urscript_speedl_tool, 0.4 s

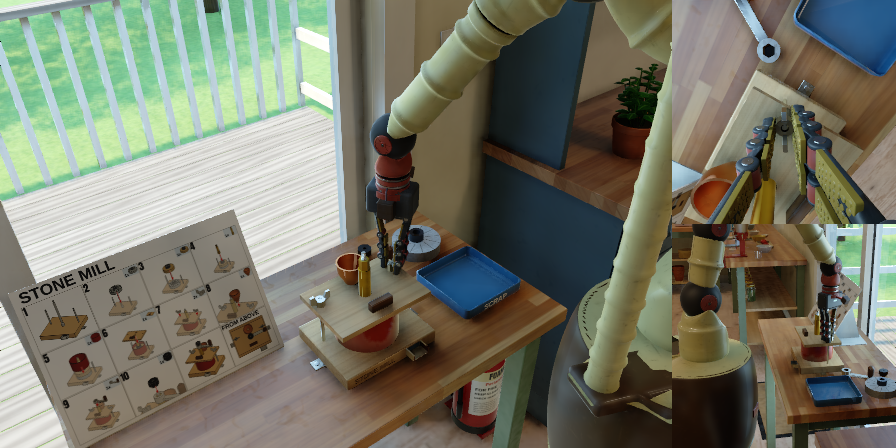R 76 742 949, -1 100 0, 92 1 -39, 17. Camera 892, -3 56 83, 100 5 0

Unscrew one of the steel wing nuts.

speedl(in_tool([0.000, 0.000, -0.001, -0.01, 0.01, -2.05]), a=5)
rq_move(237)
